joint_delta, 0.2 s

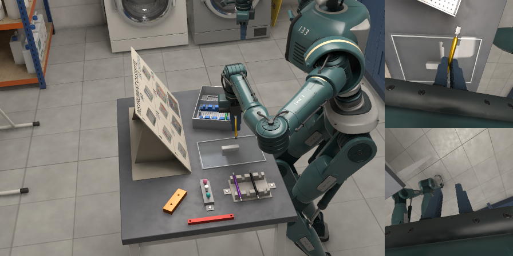R joints 106 97 -101 131 -89 95 43, 293 -387 952, -1 0 -100, -14 -99 1, 26. L joints 72 51 -78 128 81 -96 -15, 342 175 898, -2 0 -100, -100 1 2, 7. Torso joints 369. Base. Camera 385 1587 1968, 6 -79 -60, -100 -3 -5

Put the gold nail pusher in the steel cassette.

R499500499500499498500500 L517397476441487503519493 T501 B500500500
